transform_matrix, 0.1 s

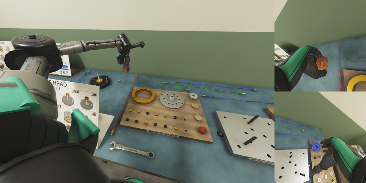R 662 -299 300, 1 0 -100, 99 -17 1, 96, tips 15 -12 123, 21 106 124, 4 106 125, -13 107 122, -28 104 102. L 545 520 178, 0 0 -100, -56 -83 0, 49, tips 15 -15 124, 23 -78 125, 6 -79 125, -10 -42 56, -22 -42 51. Base. Head 38 39. Camera 88 53 517, 58 48 -65, 62 -79 -3
right matrix: 0.166 0.986 0.009 0.662 0.986 -0.166 0.001 -0.299 0.002 0.009 -1.000 0.300; gripper: 0.096; thumb: 0.015 -0.012 0.123; index: 0.021 0.106 0.124; middle: 0.004 0.106 0.125; ring: -0.013 0.107 0.122; little: -0.028 0.104 0.102
left matrix: 0.831 -0.557 -0.002 0.545 -0.557 -0.831 0.002 0.520 -0.003 -0.001 -1.000 0.178; gripper: 0.049; thumb: 0.015 -0.015 0.124; index: 0.023 -0.078 0.125; middle: 0.006 -0.079 0.125; ring: -0.010 -0.042 0.056; little: -0.022 -0.042 0.051
base: 0.000 0.000 0.000
head: 0.665 0.675

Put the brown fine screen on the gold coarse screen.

left matrix: 0.848 -0.530 -0.003 0.526 -0.530 -0.848 0.001 0.585 -0.002 0.001 -1.000 0.168; gripper: 0.034; thumb: 0.016 -0.029 0.122; index: 0.023 -0.073 0.124; middle: 0.006 -0.072 0.123; little: -0.022 -0.041 0.052
